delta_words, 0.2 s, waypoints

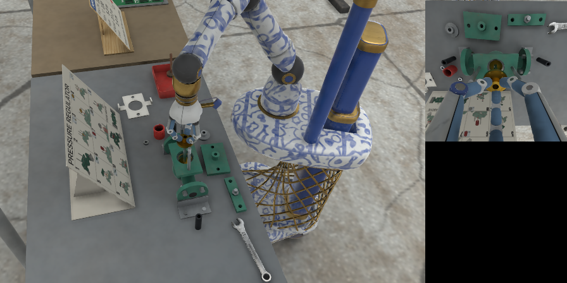R -24 852 752, 0 100 -1, -24 -1 -97, 17, tips 0 -17 146, 14 8 146, -14 8 147. Base. Camera 1063, 5 76 65, 100 -7 0

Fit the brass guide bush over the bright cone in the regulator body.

R down 5 close 15t500507497i494496497m507495496 B500500500
